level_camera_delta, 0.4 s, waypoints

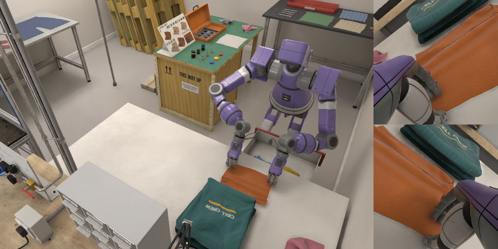R 254 1252 1058, 0 100 0, -49 0 -87, 27, tips 15 26 124, 21 68 125, 4 68 125, -12 69 121. L 440 1252 955, -1 100 -1, 49 1 87, 27, tips 15 -26 124, 21 -68 125, 4 -68 125, -13 -69 122. Base. Camera 2067, -1 67 75, 100 2 0

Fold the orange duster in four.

R500505500501500500487t501512497i500494498m500497499r500494500 L500505500501500499485t501486497i500507499m500503499r500506500 B500500500
